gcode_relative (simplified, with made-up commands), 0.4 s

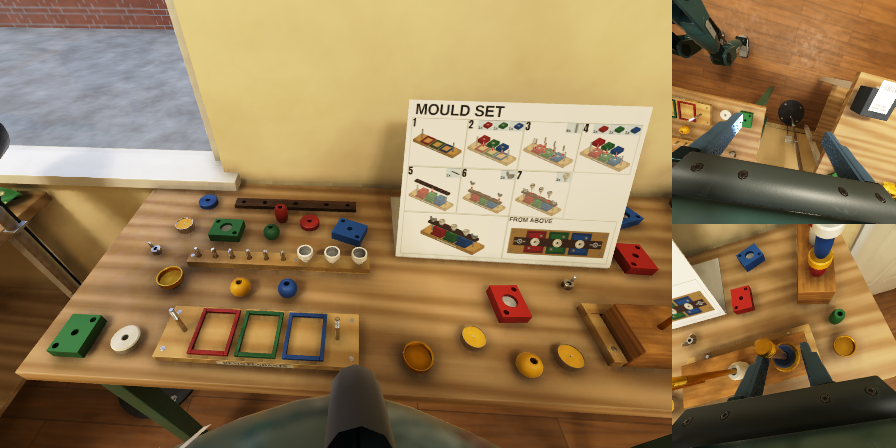R 365 -645 130, 54 -7 -84, -8 -100 4, 45. L 180 565 309, 0 0 -100, 0 100 0, 110. Base. Camera 111 4 501, 71 4 -70, 5 -100 0

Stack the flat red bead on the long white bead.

T1 G91 G1 X-12.6 Y7.6 Z23.9 A0.5 B0.1 C0.5 S44.7
